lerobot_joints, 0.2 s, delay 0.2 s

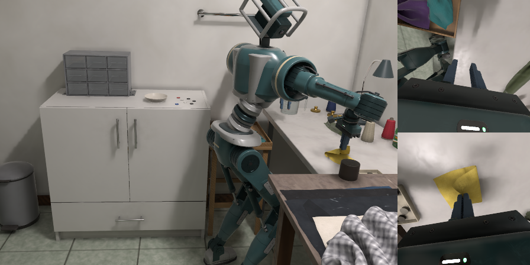R joints 68 77 -88 133 74 -71 -116, 317 -262 820, 5 13 -99, 11 98 13, 2. L joints 82 65 -92 130 -96 81 -42, 335 221 862, -2 -7 -100, 95 -30 0, 30. Torso joints 348. Base. Camera -842 -1400 1416, 36 87 -35, 93 -37 4
{"right_j1.pos": 67.7, "right_j2.pos": 76.8, "right_j3.pos": -88.3, "right_j4.pos": 132.7, "right_j5.pos": 74.3, "right_j6.pos": -71.1, "right_j7.pos": -116.4, "right_grip.pos": 2, "left_j1.pos": 81.6, "left_j2.pos": 64.7, "left_j3.pos": -92.3, "left_j4.pos": 130.1, "left_j5.pos": -96.3, "left_j6.pos": 81.4, "left_j7.pos": -41.9, "left_grip.pos": 27, "t1.pos": 348.0, "forward.pos": 0.0, "left.pos": 0.0, "turn_left.pos": 0.0}

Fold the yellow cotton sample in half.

{"right_j1.pos": 64.4, "right_j2.pos": 81.5, "right_j3.pos": -89.6, "right_j4.pos": 130.6, "right_j5.pos": 75.1, "right_j6.pos": -62.2, "right_j7.pos": -123.3, "right_grip.pos": 1, "left_j1.pos": 81.6, "left_j2.pos": 64.7, "left_j3.pos": -92.3, "left_j4.pos": 130.1, "left_j5.pos": -96.4, "left_j6.pos": 81.5, "left_j7.pos": -41.9, "left_grip.pos": 27, "t1.pos": 348.0, "forward.pos": -0.1, "left.pos": 0.0, "turn_left.pos": 0.0}
